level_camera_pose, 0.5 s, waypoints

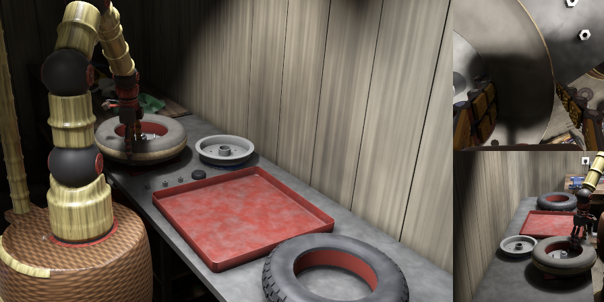R -319 742 1608, 1 99 10, -7 10 -99, 81. Base. Camera 849, 1 42 91, 100 -3 0
R420685652501599510493510401081 B500500500

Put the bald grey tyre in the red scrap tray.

R421668651502599517490517402071
